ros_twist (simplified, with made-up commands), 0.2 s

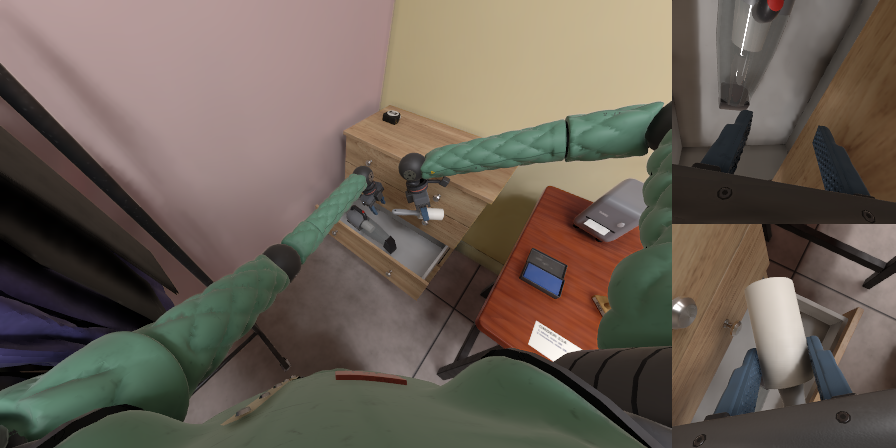R 658 -411 620, -17 -40 -90, -97 21 9, 42. L 847 -306 470, -4 -45 -89, 67 -67 31, 58. Camera 138 -15 1242, 63 -7 -77, -12 -99 0

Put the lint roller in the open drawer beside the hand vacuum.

right_twist: {linear: {x: 0.030, y: 0.013, z: -0.242}, angular: {x: -0.02, y: 0.00, z: 0.02}}
right_gripper: {position: 0.036}
left_twist: {linear: {x: 0.001, y: -0.001, z: -0.002}, angular: {x: 0.00, y: 0.00, z: 0.00}}
left_gripper: {position: 0.058}
